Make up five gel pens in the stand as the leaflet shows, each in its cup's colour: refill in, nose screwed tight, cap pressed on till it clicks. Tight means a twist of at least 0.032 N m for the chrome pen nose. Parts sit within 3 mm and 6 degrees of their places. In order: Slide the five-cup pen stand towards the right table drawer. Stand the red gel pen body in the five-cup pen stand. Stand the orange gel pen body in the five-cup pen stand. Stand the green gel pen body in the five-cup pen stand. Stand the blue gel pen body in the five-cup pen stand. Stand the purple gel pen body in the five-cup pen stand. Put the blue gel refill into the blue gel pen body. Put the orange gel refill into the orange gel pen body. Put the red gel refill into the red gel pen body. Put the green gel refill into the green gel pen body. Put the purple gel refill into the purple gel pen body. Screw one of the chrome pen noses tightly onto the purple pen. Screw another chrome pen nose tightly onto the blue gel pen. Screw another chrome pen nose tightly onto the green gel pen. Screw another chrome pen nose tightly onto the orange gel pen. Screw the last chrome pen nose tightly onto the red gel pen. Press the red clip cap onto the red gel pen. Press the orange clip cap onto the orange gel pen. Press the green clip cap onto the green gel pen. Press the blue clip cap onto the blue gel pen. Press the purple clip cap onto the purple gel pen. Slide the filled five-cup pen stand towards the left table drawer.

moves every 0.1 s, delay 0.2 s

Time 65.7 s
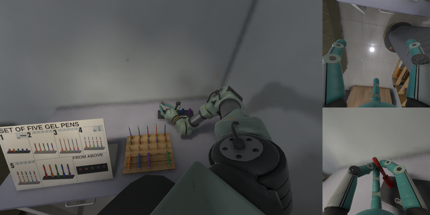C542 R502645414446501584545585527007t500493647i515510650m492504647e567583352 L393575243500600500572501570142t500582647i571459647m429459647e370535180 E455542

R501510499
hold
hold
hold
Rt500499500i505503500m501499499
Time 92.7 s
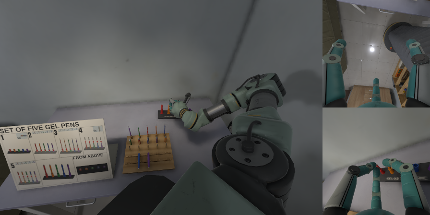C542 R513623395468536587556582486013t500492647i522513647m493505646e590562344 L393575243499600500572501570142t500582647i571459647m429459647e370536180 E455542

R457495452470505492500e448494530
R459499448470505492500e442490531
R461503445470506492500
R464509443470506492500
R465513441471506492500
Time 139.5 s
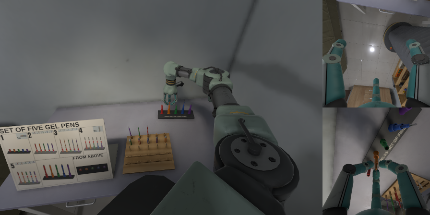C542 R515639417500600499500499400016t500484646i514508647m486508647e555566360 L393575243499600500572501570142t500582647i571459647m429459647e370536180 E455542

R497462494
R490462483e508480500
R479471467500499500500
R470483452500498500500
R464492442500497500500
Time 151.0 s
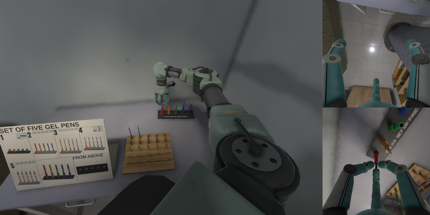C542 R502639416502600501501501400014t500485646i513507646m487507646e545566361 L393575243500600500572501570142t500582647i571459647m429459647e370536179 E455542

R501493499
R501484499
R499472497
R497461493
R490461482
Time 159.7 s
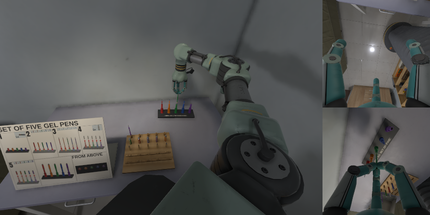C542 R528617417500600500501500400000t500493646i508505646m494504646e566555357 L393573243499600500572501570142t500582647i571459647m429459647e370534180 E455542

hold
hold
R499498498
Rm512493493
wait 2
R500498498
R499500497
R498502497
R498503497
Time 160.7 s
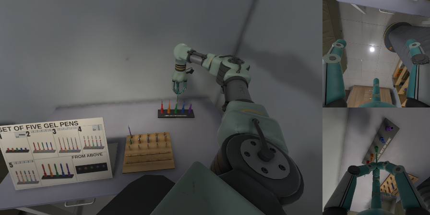C542 R527617417500600500501500400000t500493646i508505646m494503646e566555357 L393573243499600500572501570142t500582647i571459647m429459647e370534180 E455542

R499504497
R499505498
R500505498
hold
hold
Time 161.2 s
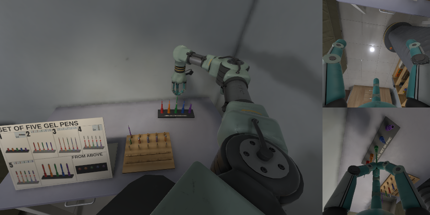C542 R527619416500600500500500400000t500493646i508505646m494503646e566556357 L393573243499600500572501570142t500582647i571459647m429459647e370534180 E455542

hold
hold
R500506498e496499501
R500514499
R500521499
R500526499500500501500
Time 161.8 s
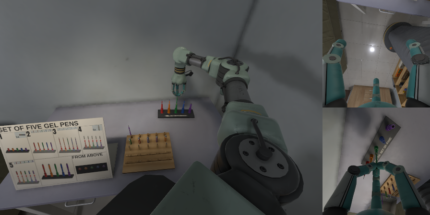C542 R527623416500600500501500400000t500493646i508505646m494503646e565557357 L393574243499600500572501570142t500582647i571459647m429459647e370535180 E455542

R501527499
R501526499
R501523499
R500519498500500500500
R500512498
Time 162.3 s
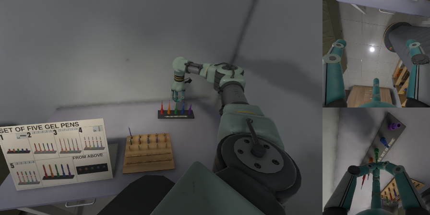C542 R527635416499600499501499400000t500493646i508505646m494503646e564562357 L393575243499600500572501570142t500582647i571459647m429459647e370535180 E455542

hold
hold
hold
hold
Rt500505497i494496496m507497496
Rt500499500i499500500m501500500
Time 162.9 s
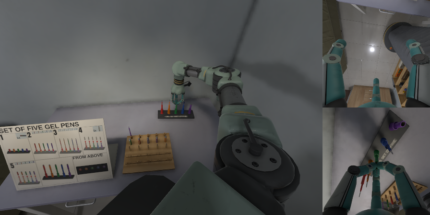C542 R527638416499600499501499400000t500493646i508505646m494503646e563564358 L393575243499600500572501570142t500582647i571459647m429459647e370535180 E455542

Rt500498500i501501500m499501500
Rt500497500i502501500m497501500
Rt500497500i503502500m497502500
Rt500495500i505503500m493504500
Ri504502500m495503500
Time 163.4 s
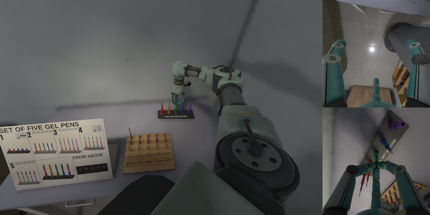C542 R527638416499600499501499400006t500489646i511506646m491505647e563564358 L393575243499600500572501570142t500582647i571459647m429459647e370535180 E455542

Rt500497500i502501500
hold
hold
hold
hold
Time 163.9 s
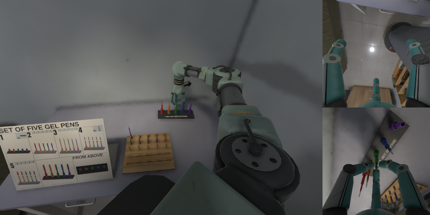C542 R527638416499600499501499400015t500485646i514508646m487508647e563564358 L393575243499600500572501570142t500582647i571459647m429459647e370535180 E455542

R500493499
R500483499
R499471497
R496461494
R486461484
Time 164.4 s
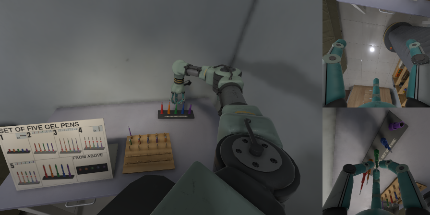C542 R527634416499600499501499400015t500485646i514508646m487508647e564562357 L393575243499600500572501570142t500582647i571459647m429459647e370535180 E455542

R472471471500499500500
R458483459e498490502
R449492453500498500500
R444496451
R442499451500498500500
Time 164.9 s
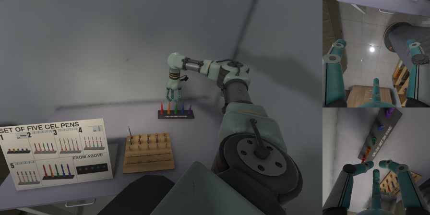C542 R514624405500600500502500400015t500485646i514508646m487508647e566557357 L393575243499600500572501570142t500582647i571459647m429459647e370535180 E455542

R441499451499498500500
R440499452499498500500
R440499453500498500500
R439499454500498500500
R439499454500498501500e450496507 Le500499501
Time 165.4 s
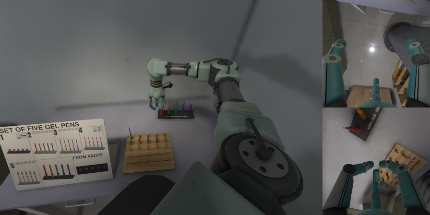C542 R489624386500600500504500400015t500485646i514508646m487508647e555557360 L393575243499600500572501570142t500582647i571459647m429459647e370536180 E455542

R439499454500498501500
R441499457500498500500
R444499460500498500500
R455503468500498500500
R471510479
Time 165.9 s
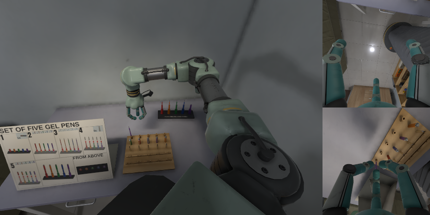C542 R464625368500600500507500400015t500485646i514508646m487508647e534556363 L393575243500600500572501570142t500582647i571459647m429459647e370535180 E455542

R487513489
R496510496
hold
R501500499
hold
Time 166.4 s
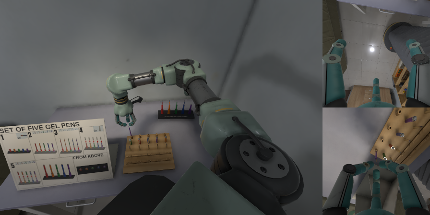C542 R456629363500600500509500400015t500485646i514508646m487508647e526558362 L393575243500600500572500570142t500582647i571459647m429459647e370535179 E455542

hold
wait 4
R502499500
hold
R502500500
hold
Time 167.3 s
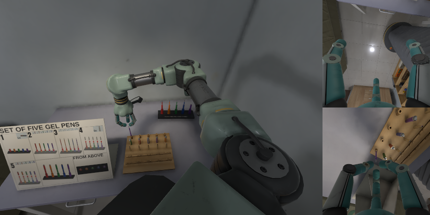C542 R457629363500600500509500400015t500485646i514508646m487508647e527558362 L393575243500600500572500570142t500582647i571459647m429459647e370535180 E455542

R501499500
hold
hold
R501505500
R501513500
R501521499
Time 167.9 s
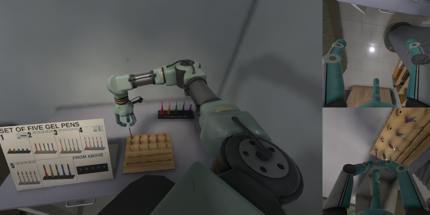C542 R457629363500600500509500400015t500485646i514508646m487508647e527558362 L393575243500600500572500570142t500582647i571459647m429459647e370535180 E455542

R501525499
R501524499
R501520499
hold
R501505499
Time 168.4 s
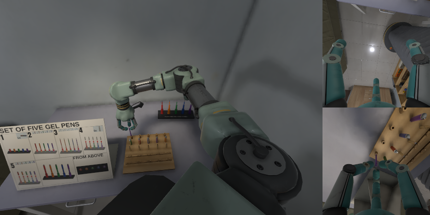C542 R457639363500600500509500400015t500485646i514508646m487508647e526564361 L393575243500600500572500570142t500582647i571459647m429459647e370535180 E455542

hold
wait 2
Rt500503501i497499501m504498500
Rt500504501i497498501
Rt500505500i496498500m505497500
Rt500506500i495497500m505497500
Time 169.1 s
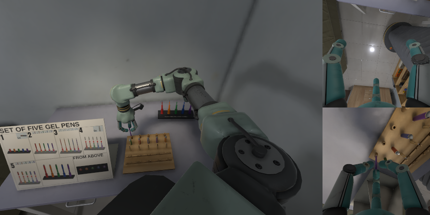C542 R457640363500600500509500400013t500486647i513508647m488507647e526565361 L393575243500600500572500570142t500582647i571459647m429459647e370535180 E455542

Rt500506500i495497500m505497500
Rt500505500i495497500m505497500
Rt500503498i496498497m504498497
Rt500506496i491495494m509495494
Rt500510493i486492490m514492490
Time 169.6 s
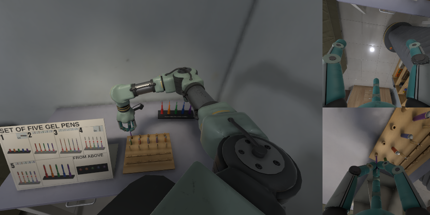C542 R457640363500600500509500400002t500492648i509505648m493504648e526565361 L393575243500600500572500570142t500582647i571459647m429459647e370535180 E455542

Rt500511494
Ri486492491
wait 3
R501497500
R501488500
R501476500
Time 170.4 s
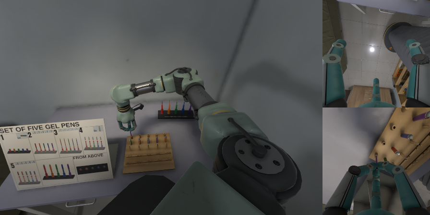C542 R457640363500600500509500400000t500493646i508505646m494503646e526565361 L393575243500600500572500570142t500582647i571459647m429459647e370535180 E455542

R501460500
R505449501500503500500
R520452509499513500500
R539462518499525500500
R556476527499537500500
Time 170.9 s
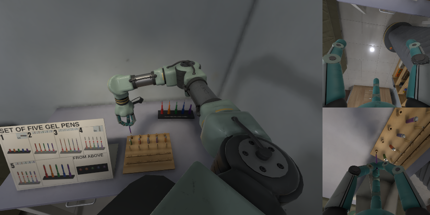C542 R459625364500600500504500400000t500493646i508505646m494503646e529556362 L393575243500600500572500570142t500582647i571459647m429459647e371535180 E455542

R566483532500543500500m514494492
R570488534500547500500
R571489535500548500500
R570489534499548500500
R570489534499548500500
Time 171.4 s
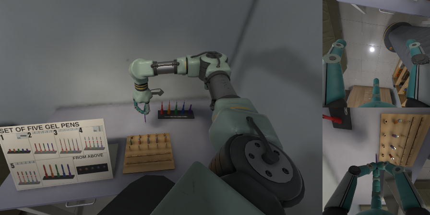C542 R484618377499600500447500415000t500493646i508505647m494504646e553551361 L393575243500600500572500570142t500582647i571459647m429459647e370535179 E455542

R570489534500547499500
R570489535500547499500
R569489536500546499500
R569490538500545500500
R568490539500543500500
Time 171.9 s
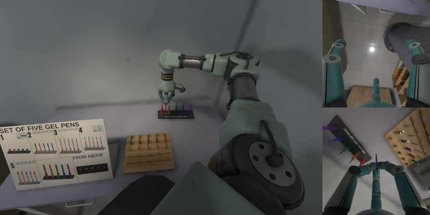C542 R513614392499600500405499469000t500493646i508505647m494504646e574550354 L393575243500600500572501570142t500582647i571459647m429459647e370535180 E455542

R567490540500542500500e515498492
R566490541500540499500e508496495
R564492541500538499500
R554501536500532499500
R542511528501525499500
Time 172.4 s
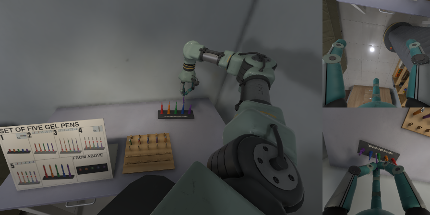C542 R541610409499600499404499529000t500493646i508505647m494504646e581550350 L393575243499600500572501570142t500582647i571459647m429459647e370535180 E455542

R525521516501515499500
R512524507
R503518501
R500509499
hold
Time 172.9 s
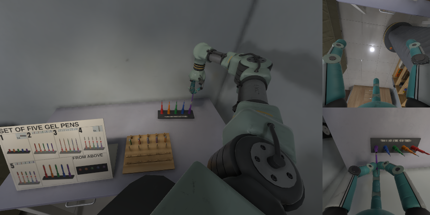C542 R553618417500600499413500550000t500493646i508505647m494504646e579552351 L393575243499600500572501570142t500582647i571459647m429459647e370535179 E455542

hold
hold
hold
Rt500509495i486491491m514495492
hold
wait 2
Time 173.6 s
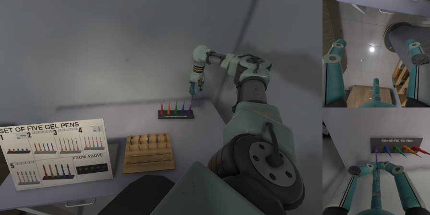C542 R552619417500600500413500550000t500493646i508505647m494504646e579552351 L393575243499600500572501570142t500582647i571459647m429459647e370535179 E455542

hold
R499497497
hold
hold
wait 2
R500500499
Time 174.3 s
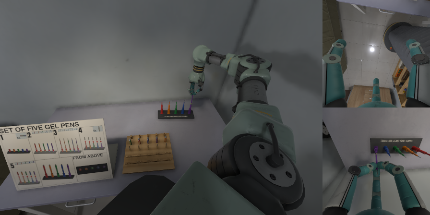C542 R552619417500600500413500550000t500493646i509505647m494504646e579552351 L393575243499600500572501570142t500582647i571459647m429459647e370535180 E455542

R499502499
R499504499
R500505498
R500505498
R500504498
hold
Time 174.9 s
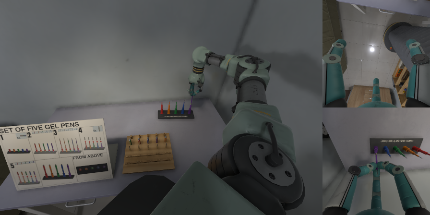C542 R552621417500600500413500550000t500493646i509505647m494504646e579553351 L393575243499600500572501570142t500582647i571459647m429459647e370535180 E455542

hold
hold
R500506498
R500514498500500501500
R501522498
R501525498
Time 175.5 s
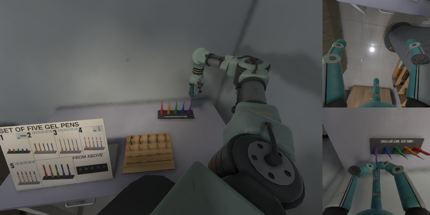C542 R552623417500600500413500550000t500493646i509505647m494504646e578554352 L393575243499600500572501570142t500582647i571459647m429459647e370535180 E455542

R501526498500500501500
R501526498
R501523498501500501500
R501519498501500501500t501509495m513493492
R501511498
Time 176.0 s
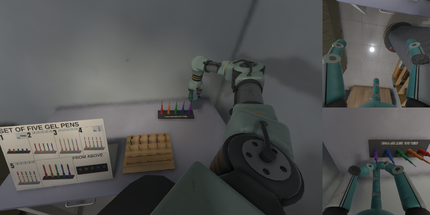C542 R552634416498600499413499550000t500493646i509505647m494504646e577557352 L393575243499600500572501570142t500582647i571459647m429459647e370535179 E455542

hold
R500500499
hold
hold
hold
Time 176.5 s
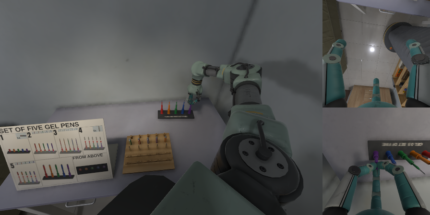C542 R553639416498600500413498550000t500493646i508505646m494504646e577558352 L393575243499600500572501570142t500582647i571459647m429459647e370535180 E455542

Rt500505497i492496495m507497496
Rt500499500i499500500m501500500
Rt500499500i501501500m499501500
Rt500497500i502501500m498501500
Rt500497500i503502500m497502500
Rt500492500i507504500m492505500
Rt500493500i506503500
Ri503502500
hold
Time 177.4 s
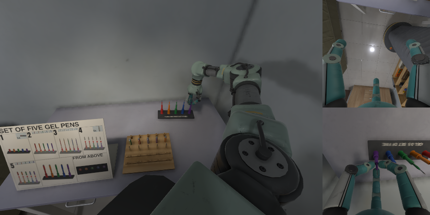C542 R553639416498600500413498550016t500485646i515508647m487508647e577558352 L393575243499600500572501570142t500582647i571459647m429459647e370535180 E455542

Rt500499500m499500500
hold
hold
R500493498
R500484498
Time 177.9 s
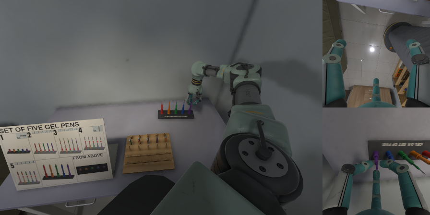C542 R553639416498600500413498550020t500482646i516509647m484509647e577558352 L393575243499600500572501570142t500582647i571459647m429459647e370535180 E455542

R499472497500499500500
R497461496500497500500
R492461487500486500500
R484470474500471500500
R477483461501456499500
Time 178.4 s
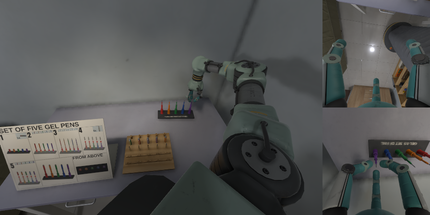C542 R552628415498600500411498545020t500482646i516509647m484509647e580555351 L393575243499600500572501570142t500582647i571459647m429459647e370535179 E455542

R472494452501447499500
R469500448501443499500
R468504447500441499500
R467506447500440499500
R467508447500440499500
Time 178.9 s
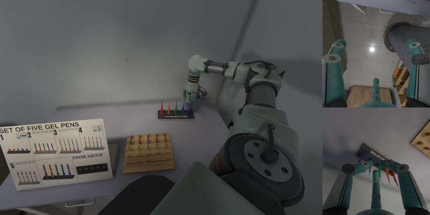C542 R540625397499600500403499475020t500482646i516509647m484509647e588555346 L393575243499600500572501570142t500582647i571459647m429459647e370535180 E455542

R467510446500440500500e499499501
R467512445500440500500e495499504
R466514444500440500500e491500507
R466517444500440500500e485503511
R466518444500440500500e480504513
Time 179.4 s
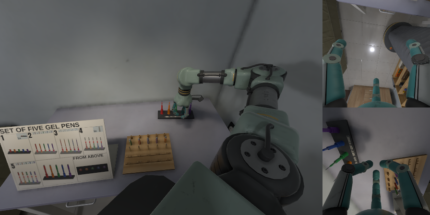C542 R526631375500600500458500409020t500482646i516509647m484509647e588556346 L393576243499600500572501570142t500582647i571459647m429459647e370536180 E455542

R466520444500441500500
R467521446499443500500
R470522450499447500500
R476522460499458501500
R485522474500473501500
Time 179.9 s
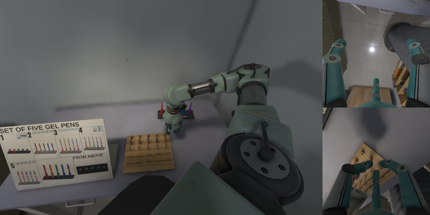C542 R512639353501600500540500408020t500482646i516509647m484509647e578558352 L393575243500600500572501570142t500582647i571459647m429459647e370535180 E455542

R493518487500486501500
R498511494
hold
hold
hold
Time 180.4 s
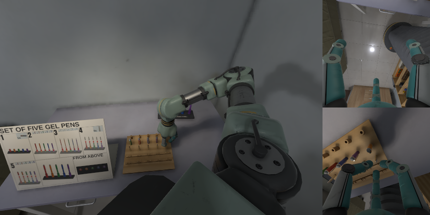C542 R508646346500600500562500421020t500482646i516509647m484509647e573562354 L393575243500600500572501570142t500582647i571459647m429459647e370535180 E455542

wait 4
R501499500
hold
R501499500
R501499500
hold
hold
hold
R501505499
R502512498
R502520498
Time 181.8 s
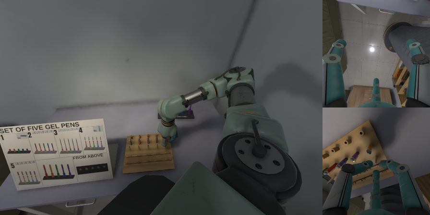C542 R508647347500600500562500421020t500482646i516509647m484509647e573562354 L393575243500600500572501570142t500582647i571459647m429459647e370535180 E455542

R501524499500500499500
R501523499
R500519499
R501511499
hold
